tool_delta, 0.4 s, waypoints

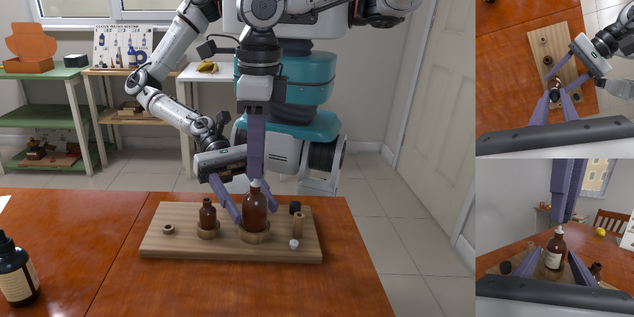R 32 370 514, 43 26 -87, -90 0 -45, 68. L 32 275 512, 0 100 0, 16 0 99, 26. Base. Camera 446, 0 45 89, 100 0 0

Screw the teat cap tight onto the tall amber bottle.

R500500500500500500500 L500500508500500500474 B500500500
